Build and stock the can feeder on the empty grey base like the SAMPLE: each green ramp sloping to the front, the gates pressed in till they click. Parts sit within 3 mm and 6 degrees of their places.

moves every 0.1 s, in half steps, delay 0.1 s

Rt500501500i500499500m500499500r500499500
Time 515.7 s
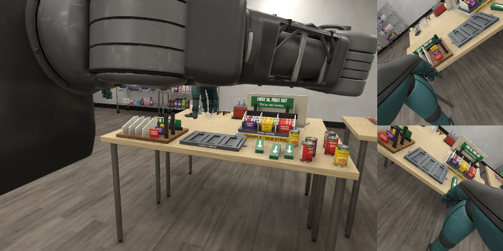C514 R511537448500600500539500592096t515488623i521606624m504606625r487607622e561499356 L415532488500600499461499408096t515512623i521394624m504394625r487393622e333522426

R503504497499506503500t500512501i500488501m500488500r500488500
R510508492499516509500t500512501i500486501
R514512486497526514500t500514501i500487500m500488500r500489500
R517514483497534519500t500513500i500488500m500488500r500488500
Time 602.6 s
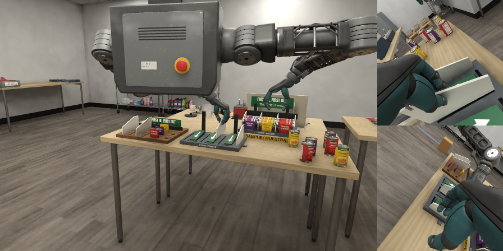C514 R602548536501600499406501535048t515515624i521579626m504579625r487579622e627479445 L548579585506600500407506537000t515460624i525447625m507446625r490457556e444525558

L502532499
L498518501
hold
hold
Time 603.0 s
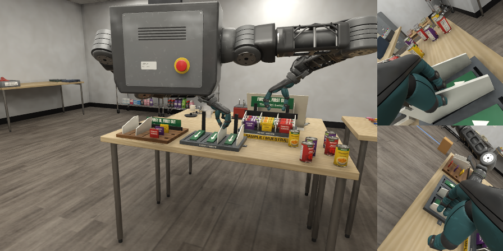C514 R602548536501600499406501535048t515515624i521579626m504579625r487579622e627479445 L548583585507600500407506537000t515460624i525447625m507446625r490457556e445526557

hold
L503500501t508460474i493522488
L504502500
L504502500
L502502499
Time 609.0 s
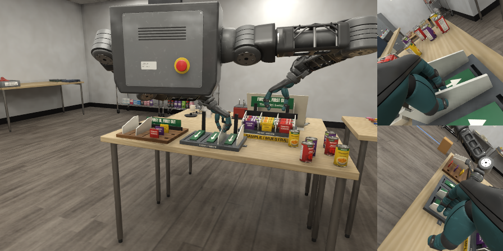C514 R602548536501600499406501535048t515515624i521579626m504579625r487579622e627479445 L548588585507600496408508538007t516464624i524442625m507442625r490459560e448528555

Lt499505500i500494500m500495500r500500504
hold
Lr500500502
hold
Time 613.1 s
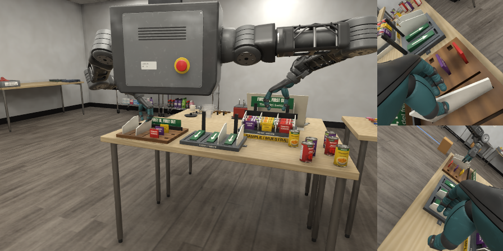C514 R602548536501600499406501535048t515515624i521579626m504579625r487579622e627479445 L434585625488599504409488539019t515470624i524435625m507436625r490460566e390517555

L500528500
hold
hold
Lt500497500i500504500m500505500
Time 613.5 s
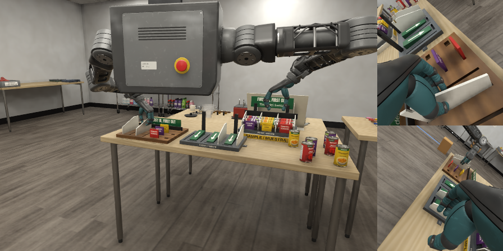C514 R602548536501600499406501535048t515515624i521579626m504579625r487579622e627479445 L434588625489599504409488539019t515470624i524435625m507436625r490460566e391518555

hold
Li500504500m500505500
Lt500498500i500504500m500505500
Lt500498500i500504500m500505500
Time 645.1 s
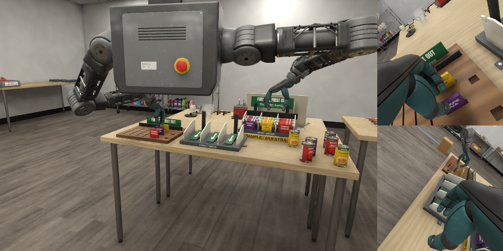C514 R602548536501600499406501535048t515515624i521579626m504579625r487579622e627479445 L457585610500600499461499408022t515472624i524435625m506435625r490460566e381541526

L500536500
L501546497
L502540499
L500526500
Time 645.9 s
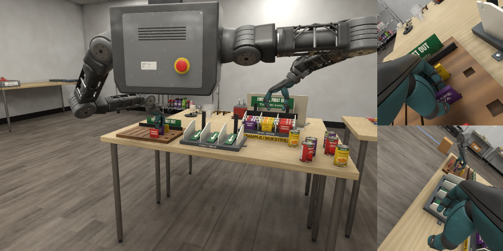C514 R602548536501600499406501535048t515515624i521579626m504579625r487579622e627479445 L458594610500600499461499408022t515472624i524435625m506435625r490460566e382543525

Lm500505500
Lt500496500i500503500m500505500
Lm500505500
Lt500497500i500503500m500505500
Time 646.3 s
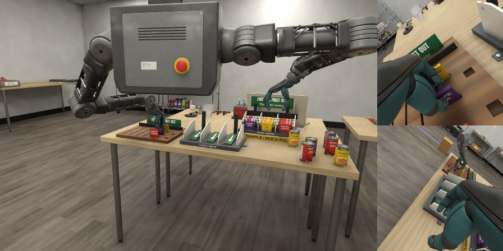C514 R602548536501600499406501535048t515515624i521579626m504579625r487579622e627479445 L458594610500600499461499408011t515466624i524439625m506441625r490460566e382543525

Lt500496500i500503500m500505500
Lt500498500i500503500m500501500
Lt500501500i500503501m500499500
Li500503501
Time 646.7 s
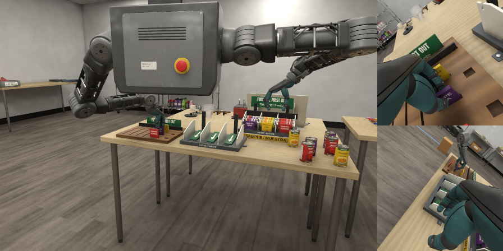C514 R602548536501600499406501535048t515515624i521579626m504579625r487579622e627479445 L458594610500600499461499408007t515465625i524443625m507443626r490460566e382543525

Li500505500
Lt500499500i500505500m500501500
Lt502481494i498508497m499509496r500500498
Lt504465483i496515492m499517491r500500497
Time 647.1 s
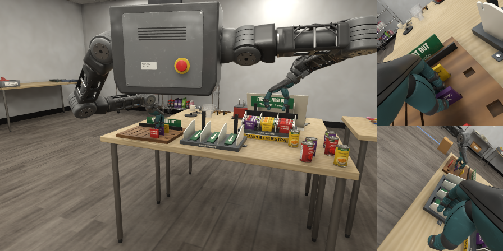C514 R602548536501600499406501535048t515515624i521579626m504579625r487579622e627479445 L458594610500600499461499408006t515466625i524446626m506444626r490460566e382543525

L500496500t506456473i495522487m498521487r500500497
L500476500t507458474r500500497
L500456500t507459475i496524488r500500497
L498462501r500500497
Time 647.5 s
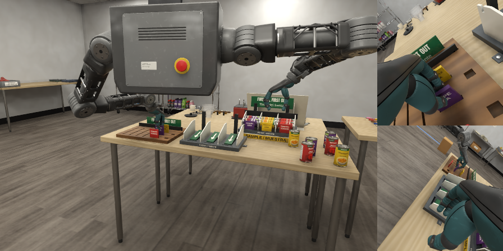C514 R602548536501600499406501535048t515515624i521579626m504579625r487579622e627479445 L458590610500600499461499408001t515461623i523445625m506445625r490459562e382542525

Lm498521487r500500497
hold
Li495524487r500499497
hold
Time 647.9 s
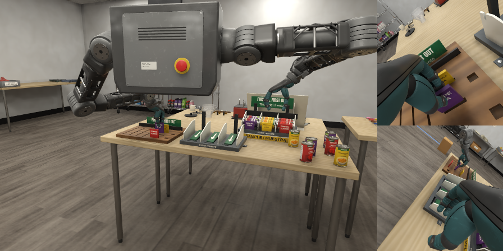C514 R602548536501600499406501535048t515515624i521579626m504579625r487579622e627479445 L457588610500600499461499408001t515461623i523445626m506445625r490459559e381542526

L515492490
L541478472502500499500i494523488r500499499
L570464457503502498500
L582456446e531516509
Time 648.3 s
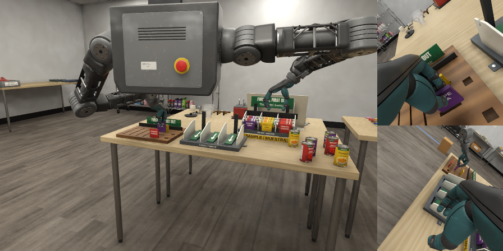C514 R602548536501600499406501535048t515515624i521579626m504579625r487579622e627479445 L462585606500600500461500408001t516461624i524445626m506445625r490458556e382542526

L588452445502502499500e540516515
L588450445
L589454442502502499500
L589454442504502500500
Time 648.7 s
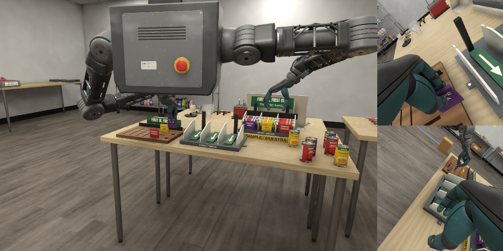C514 R602548536501600499406501535048t515515624i521579626m504579625r487579622e627479445 L480575596501600501460502408001t516461624i524445626m506445625r490458556e390546528

L590460441
L592468443502502499500
L586494446502502499500
L570534454
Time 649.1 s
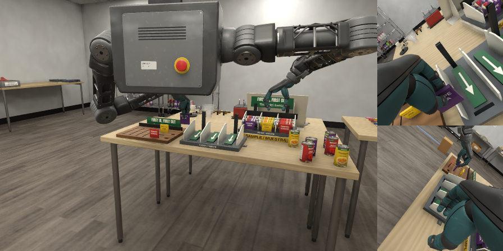C514 R602548536501600499406501535048t515515624i521579626m504579625r487579622e627479445 L498568584502600504459504409001t516461624i524445626m506445625r490458556e404551531

L546572469502500499500
L521592485e497516473
L504586495
L497568502
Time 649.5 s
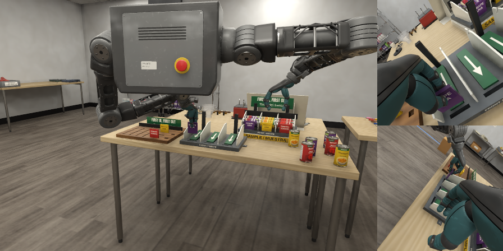C514 R602548536501600499406501535048t515515624i521579626m504579625r487579622e627479445 L506582579502600505459505409001t516461624i524445626m506445625r490458556e410555527

L498542501
L500520500
hold
hold
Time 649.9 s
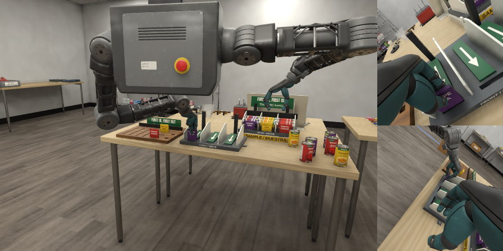C514 R602548536501600499406501535048t515515624i521579626m504579625r487579622e627479445 L506589579502600505459505409001t516461624i524445626m506445625r490458556e409556525

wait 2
L498502501501496502500t505460476r500499499
L499502503502494503500
hold
L500502500
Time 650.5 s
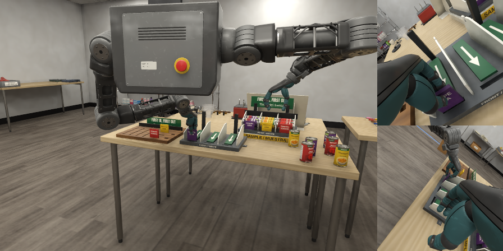C514 R602548536501600499406501535048t515515624i521579626m504579625r487579622e627479445 L506590579501600505460505408001t515461624i524445626m506445625r490457555e409556524

L500508500
L500512500
L500512500
L500512500
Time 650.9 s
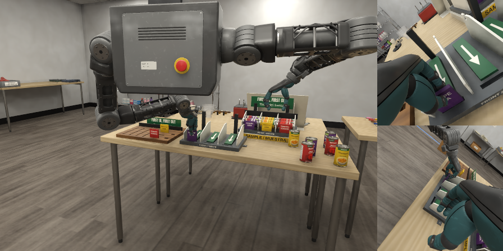C514 R602548536501600499406501535048t515515624i521579626m504579625r487579622e627479445 L506591579501600506461506408001t515461624i524445626m506445625r490457555e410556524

L500512500
L500512500
L500512500
L500514500
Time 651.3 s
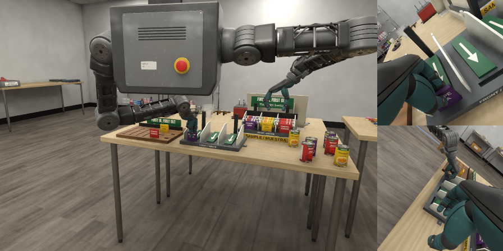C514 R602548536501600499406501535048t515515624i521579626m504579625r487579622e627479445 L506593579501600506461506408001t515461624i524445625m506445625r490457555e410557523

L499518498
L499522498
L497526499
L499530498t507458474
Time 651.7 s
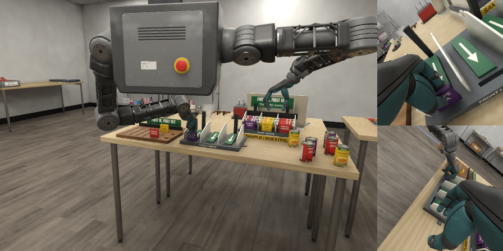C514 R602548536501600499406501535048t515515624i521579626m504579625r487579622e627479445 L506594579501600506461506408001t515462624i524446625m506446625r490457555e410557523

L502500499500500500500
L500500500498500501500
hold
hold
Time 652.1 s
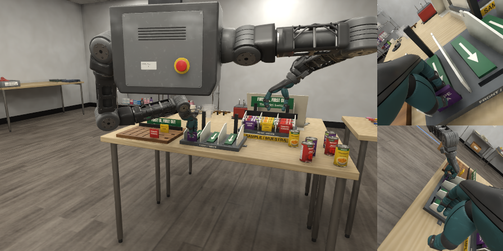C514 R602548536501600499406501535048t515515624i521579626m504579625r487579622e627479445 L506593579501600506461506408001t515462624i524446625m506446625r490457555e410557523

hold
hold
L500498500
hold
L500496500
hold
hold
L500500500
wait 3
Lt503473488i497514494m499513493
Lt500495499i499502499m500503499
Lt500502500i500498500m500498500
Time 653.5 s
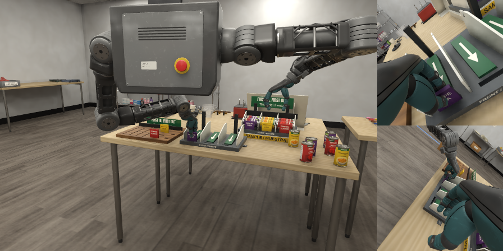C514 R602548536501600499406501535048t515515624i521579626m504579625r487579622e627479445 L506593579501600506461506408002t516462624i525445626m507445625r490457555e410557523

Lt500503500i500496500m500496500
Lt500507500i500492500m500493500r500501502
Lt500508500i499492500m499492500r500501505
Lt500505500i499495500m499495500r500501505
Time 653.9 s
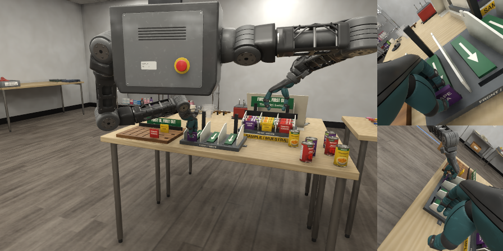C514 R602548536501600499406501535048t515515624i521579626m504579625r487579622e627479445 L506593579501600506461506408014t515468624i524439626m507439625r490457556e410557523

Lt500501500r500501505
L500488500t500505500i500494500m500494500r500501505
L503456501499500498500r500501504
L515432505496500493500r500501503
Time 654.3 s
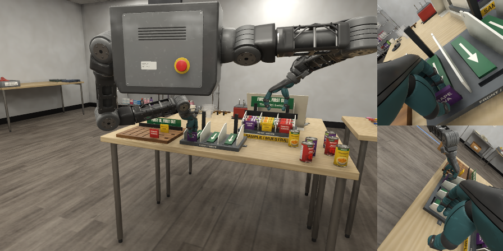C514 R602548536501600499406501535048t515515624i521579626m504579625r487579622e627479445 L506590579501600506461506408028t515475624i524431626m506431625r490459564e410557523

L538436512490500480500r500501502
L558456513485502469500t500501500
L566468515483502466500
L564470516483500466500
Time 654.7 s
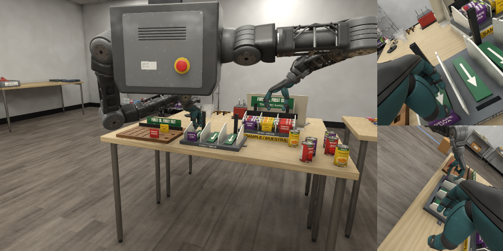C514 R602548536501600499406501535048t515515624i521579626m504579625r487579622e627479445 L514581581516599498461505408031t515476624i524430626m506430625r490460566e414556525

L567468520483500466500
L568470521482500464500e535498511
L570470525484502463500e529488524
L570470529484500463500e521478541
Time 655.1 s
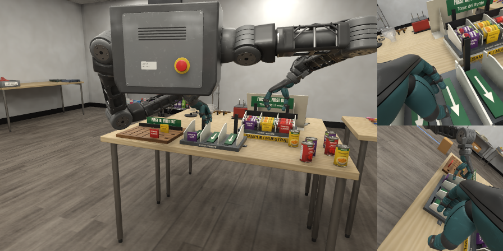C514 R602548536501600499406501535048t515515624i521579626m504579625r487579622e627479445 L529574584538591487462503408032t515476624i524430626m506430625r490460566e422557527

L573470534485500465500e518468552
L574472539483500466500e520462558
L576472542482502464500e532466548
L577472544482502464500e550476530
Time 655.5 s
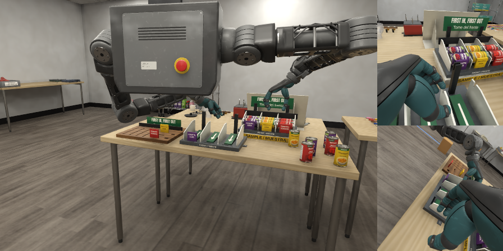C514 R602548536501600499406501535048t515515624i521579626m504579625r487579622e627479445 L546567592561575475461501408032t515476624i524430626m506430625r490460566e428549539

L579472547484500463500e564480519
L579474547485500465500
L574476546485500469500
L561486537489500474500
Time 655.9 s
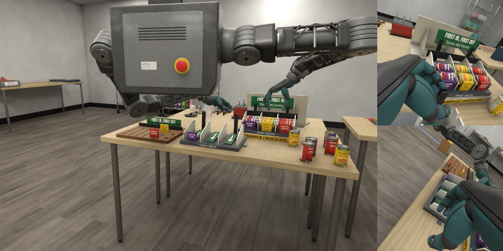C514 R602548536501600499406501535048t515515624i521579626m504579625r487579622e627479445 L562561601577555467461500408032t515476624i524430626m506430625r490460566e441544543

L541506524493500481500
L521520511496498490500e519488504
L505516504
hold
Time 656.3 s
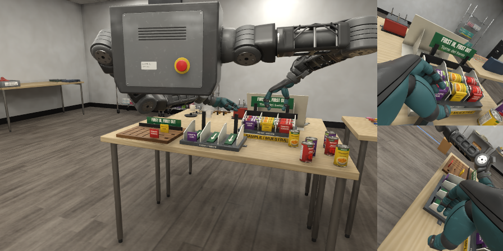C514 R602548536501600499406501535048t515515624i521579626m504579625r487579622e627479445 L568562604581547465461500408032t515476624i524430626m506430625r490460566e447541544

L500502500500500500500
hold
hold
L500516500e497496507
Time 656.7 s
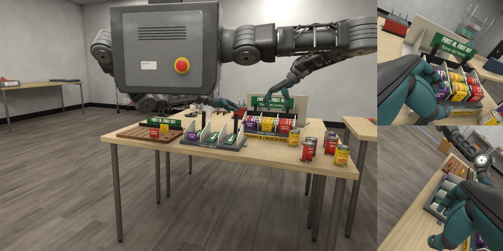C514 R602548536501600499406501535048t515515624i521579626m504579625r487579622e627479445 L568563604581547466461500408032t515476624i524430626m506430625r490460566e447541544

L500534500e496494509
L498544501e500496504
L498544501e508500497
L500542500e508500497
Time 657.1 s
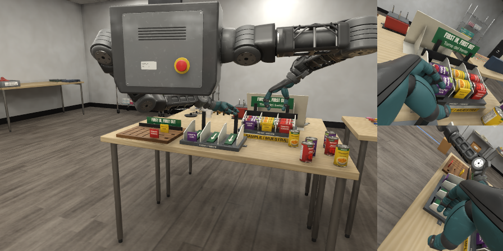C514 R602548536501600499406501535048t515515624i521579626m504579625r487579622e627479445 L568570604581547465461500408032t515476624i524430626m506430625r490460566e447540545

L502540499e506496501
L500524500e503496505
hold
hold
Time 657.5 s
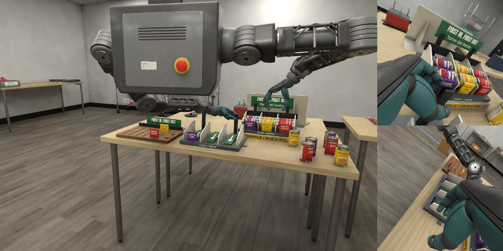C514 R602548536501600499406501535048t515515624i521579626m504579625r487579622e627479445 L568575604581547465461500408032t515476624i524430626m506430625r490460566e447540545

L500500500t500496500i500506500m500505500
hold
Lt500496500m500505500
Lt500497500
Lt500493499i500505499m500504499r500500499
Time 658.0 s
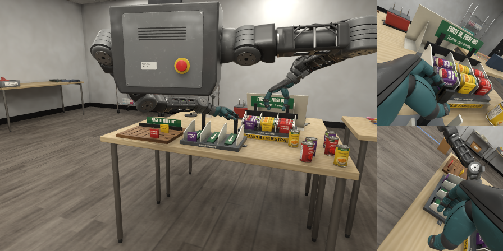C514 R602548536501600499406501535048t515515624i521579626m504579625r487579622e627479445 L568575604581547466461500408023t515473624i524435626m506435625r490460566e447540545

Lt500498500i500501500m500501500r500499500
Lt500493499i499504499m500504499r500500499
Lt500502500i500498500m500499500r500500501
hold
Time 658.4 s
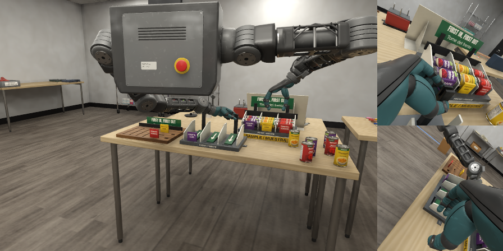C514 R602548536501600499406501535048t515515624i521579626m504579625r487579622e627479445 L568575604581547465461500408015t515468624i523438625m506438625r490459566e447540545

Lt500503501m500498501
Lt500506501i500495501m500494501
Li500495500m500495500
Lt500503500
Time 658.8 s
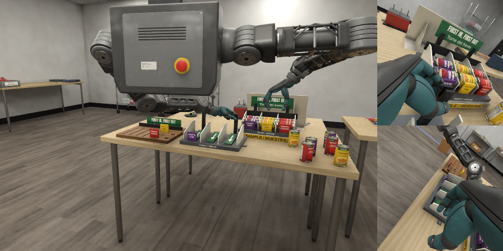C514 R602548536501600499406501535048t515515624i521579626m504579625r487579622e627479445 L568575604581547465461500408022t515472624i524435625m506435626r490460566e447540545

hold
hold
hold
L500466500
L497434502499500498500t500503500i500498500m500497500
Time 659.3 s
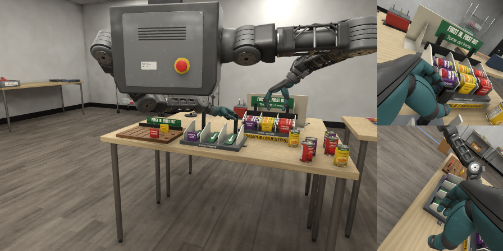C514 R602548536501600499406501535048t515515624i521579626m504579625r487579622e627479445 L568575604581547465461500408028t515474624i524431625m506432625r490460566e447540545

L474426514498500497500
L445448525497500495500
L419470532497500492500i500499500
L405484536496500490500
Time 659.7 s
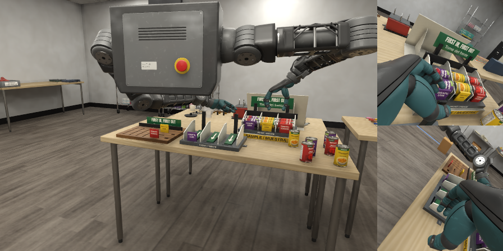C514 R602548536501600499406501535048t515515624i521579626m504579625r487579622e627479445 L564563606582545465461499408033t515477624i524430625m506429625r490460566e440539549

L399492542495500489500
L399494542495502489500
L399494542495502489500e446508493
L401494541495500489500e451504493
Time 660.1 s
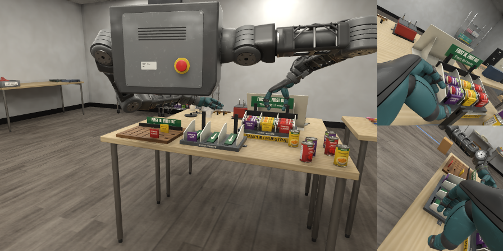C514 R602548536501600499406501535048t515515624i521579626m504579625r487579622e627479445 L544561614585539464461500408033t515477624i524429625m506429625r490460566e427541548

L408494538496500490500e460504492
L423500532496500490500e471506492
L451514519e489508493
L474524511
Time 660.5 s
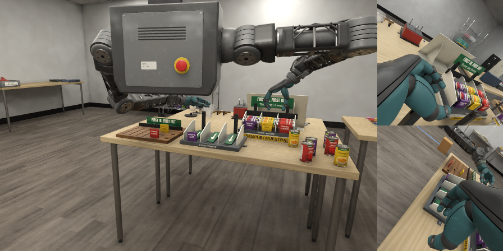C514 R602548536501600499406501535048t515515624i521579626m504579625r487579622e627479445 L525560622587531463461500408033t515477624i524429625m506429625r490460566e418543546

L492520503
L498510501
hold
hold
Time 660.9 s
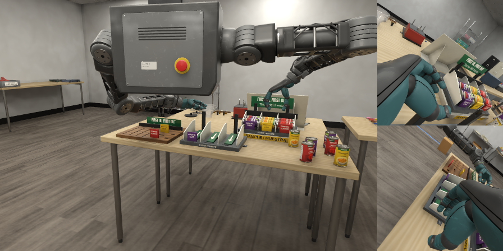C514 R602548536501600499406501535048t515515624i521579626m504579625r487579622e627479445 L523563623588531463461500408033t515477624i524429625m506429625r490460566e419543545

hold
L502516499
L500534500
L500546500
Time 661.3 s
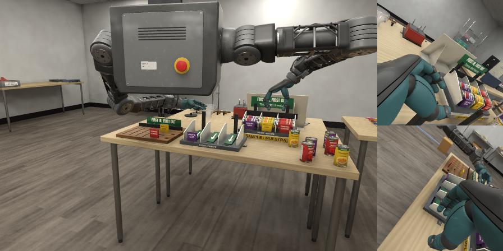C514 R602548536501600499406501535048t515515624i521579626m504579625r487579622e627479445 L523566623588531463461500408033t515477624i524429625m506429625r490460566e420544545

L502544499
L500542500
L500538500
L500526500
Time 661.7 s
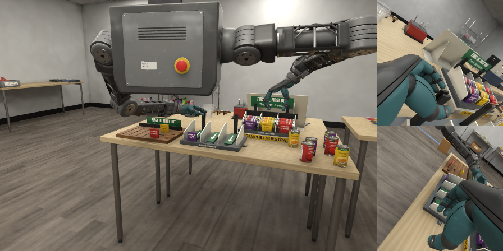C514 R602548536501600499406501535048t515515624i521579626m504579625r487579622e627479445 L523573623588531463461500408033t515477624i524429625m506429625r490460566e424545544

hold
hold
Lt500495500i500504500m500505500
hold
Lt500495500i500504500m500505500
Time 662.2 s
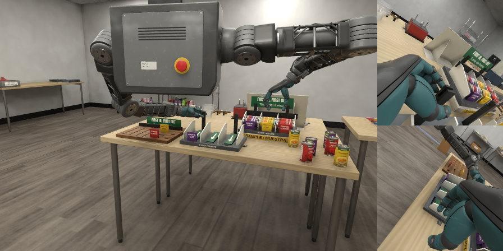C514 R602548536501600499406501535048t515515624i521579626m504579625r487579622e627479445 L523575623588531463461500408032t515476624i524430625m506430625r490460566e425546543

Lt500499500i500499500m501500500
Lt501489497i499505499m500505498r500500498
Lt500498500i500503500m500502500r500500499
Lt501490497i500505499m499505499r500500499
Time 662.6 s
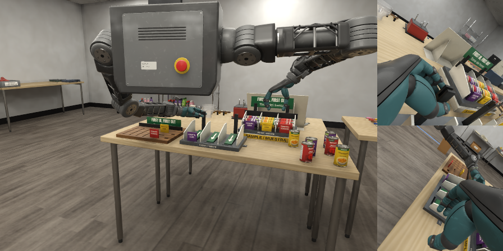C514 R602548536501600499406501535048t515515624i521579626m504579625r487579622e627479445 L523575623588531463461500408021t515470624i523433625m507435625r490460566e425546543

Lt502481493i499509497m499509496r500500497
Li499509497m499509496
Lt501487496i499507498m500508497r500500497
Lt501490497i499506499m500507498r500500497
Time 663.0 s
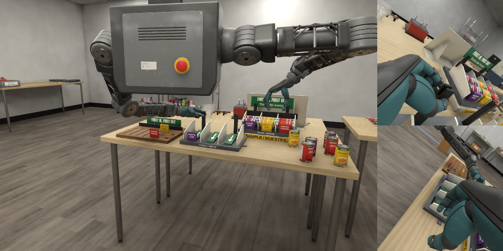C514 R602548536501600499406501535048t515515624i521579626m504579625r487579622e627479445 L523575623588531463461500408011t516464622i523438624m506438624r490460563e425546543

Lt500492497i499505499m500505498
Lt500495498i500502499m500503499
Lt500498499i500501499m500501499r500500501
Lt500501500i500499500m500499500
Lt500502500i500497500m500497500
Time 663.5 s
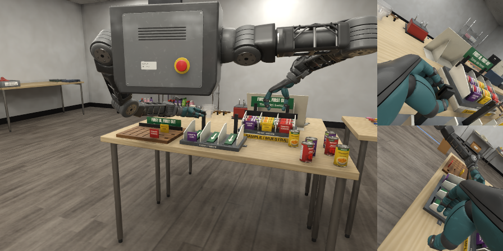C514 R602548536501600499406501535048t515515624i521579626m504579625r487579622e627479445 L523575623588531463461500408014t516466623i523437624m506437624r490460561e425546543

Lt500503500i500496500m500496500r500500501
Lt500502500
Lt500504501i500499501r500500502
Lt500505501i500499501m500499501r500500503
